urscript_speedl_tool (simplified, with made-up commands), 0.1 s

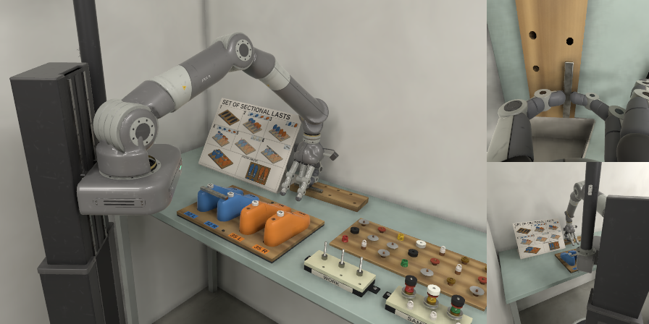R 243 677 1411, 0 100 0, -61 0 -79, 7, tips 0 -16 159, 30 121 160, 0 14 161, -30 124 157. Base. Camera 709, 0 38 92, 100 -1 0

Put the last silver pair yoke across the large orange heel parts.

speedl(in_tool([0.000, 0.000, 0.000, 0.00, 0.00, 0.00]), a=5)
rq_move(255)
set_thumb([0.000, 0.030, -0.012])
set_index([0.000, -0.020, 0.014])
set_middle([0.000, -0.013, -0.030])
set_ring([0.000, -0.026, 0.026])
set_base([0.000, 0.000, 0.00])
